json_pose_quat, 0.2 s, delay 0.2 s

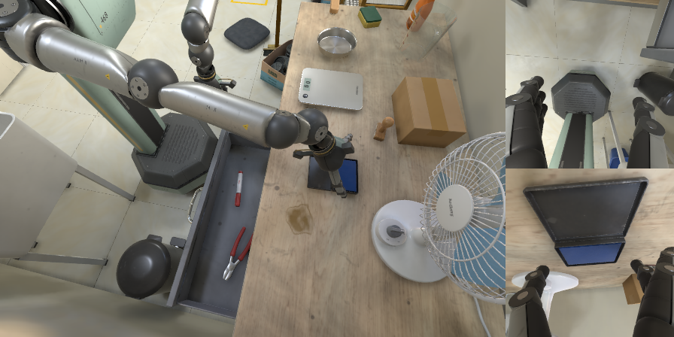R 878 -305 871, 55 5 -83, -6 100 2, 123, tips 0 -72 145, 23 100 131, 0 69 146, -23 100 131. L 407 -54 758, 0 0 -100, 0 -100 0, 126, tips 0 76 145, 23 -74 147, 0 -74 147, -23 -74 147. Camera 707 -614 1478, -12 40 -91, 98 21 -4
{"right": {"position": [0.878, -0.305, 0.871], "rotation": [0.287, -0.025, 0.957, 0.018], "gripper": 0.123, "thumb": [0.000, -0.072, 0.145], "index": [0.023, 0.100, 0.131], "middle": [0.000, 0.069, 0.146], "ring": [-0.023, 0.100, 0.131]}, "left": {"position": [0.407, -0.054, 0.758], "rotation": [0.001, -1.000, 0.000, 0.001], "gripper": 0.126, "thumb": [0.000, 0.076, 0.145], "index": [0.023, -0.074, 0.147], "middle": [0.000, -0.074, 0.147], "ring": [-0.023, -0.074, 0.147]}}

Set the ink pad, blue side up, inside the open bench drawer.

{"right": {"position": [0.879, -0.309, 0.869], "rotation": [0.291, -0.022, 0.956, 0.016], "index": [0.023, 0.103, 0.128], "ring": [-0.023, 0.103, 0.128]}, "left": {"position": [0.407, -0.055, 0.758], "rotation": [0.001, -1.000, 0.000, 0.002]}}
